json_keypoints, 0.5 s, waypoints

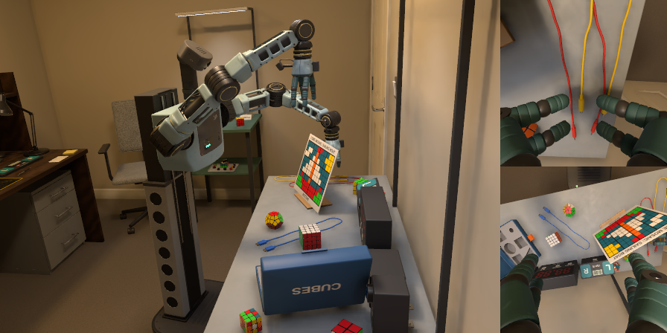R 511 -54 450, 0 0 -100, 0 100 0, 112, tips 19 -66 131, 19 66 131, -19 66 131, -19 -66 131. L 536 351 68, 6 1 -100, -22 98 0, 28, tips 19 21 110, 19 -23 110, -19 -23 110, -19 23 110. Base. Camera 854 -1410 701, -36 88 -32, 93 35 -8
{"right": {"points": [511.0, -53.5, 570.1, 510.7, -119.7, 450.3, 510.7, 12.0, 450.0], "thumb": [18.6, -65.9, 131.2], "index": [18.6, 65.7, 131.2], "middle": [-18.6, 65.7, 131.2], "ring": [-18.6, -65.7, 131.2]}, "left": {"points": [529.1, 349.7, 188.0, 530.7, 374.8, 68.2, 541.3, 328.1, 68.2], "thumb": [18.6, 21.0, 109.8], "index": [18.6, -23.0, 109.8], "middle": [-18.6, -23.2, 110.2], "ring": [-18.6, 23.0, 109.8]}, "base": [0.0, 0.0, 0.000]}

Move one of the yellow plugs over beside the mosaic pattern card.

{"right": {"points": [510.3, -53.1, 570.7, 510.0, -119.2, 450.9, 510.0, 12.5, 450.6]}, "left": {"points": [528.4, 349.8, 159.9, 531.7, 370.3, 40.2, 540.3, 332.6, 40.2], "thumb": [18.6, 16.1, 106.7], "index": [18.6, -15.8, 105.9], "middle": [-18.6, -14.3, 105.7], "ring": [-18.6, 15.8, 105.9]}, "base": [-0.3, -0.3, 0.000]}
